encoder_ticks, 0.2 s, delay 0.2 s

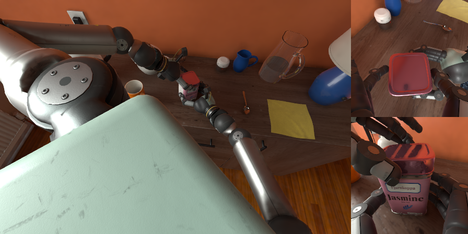R joints 35 -8 -71 67 -19 1 117, 447 409 47, 11 97 -22, 99 -11 0, 73, tips 0 -49 145, 23 42 146, 0 42 147, -23 40 146. L joints 94 113 -115 133 -29 -9 165, 444 425 113, 66 -25 -71, -36 -93 -1, 79, tips 0 49 145, 23 -101 131, 0 -47 147, -23 -101 131. Torso joints 720. Camera 116 80 634, 29 39 -88, 80 -60 0
2443,1960,1236,2808,1836,2060,3379,73,0,-49,145,23,42,146,0,42,147,-23,40,146,3120,3338,742,3557,1716,1941,3930,79,0,49,145,23,-101,131,0,-47,147,-23,-101,131,720

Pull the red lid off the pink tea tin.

2441,1960,1235,2806,1837,2063,3377,54,0,-16,139,23,25,144,0,24,145,-23,23,144,3120,3343,753,3563,1705,1943,3936,61,0,15,139,23,-91,139,0,1,134,-23,-91,139,720
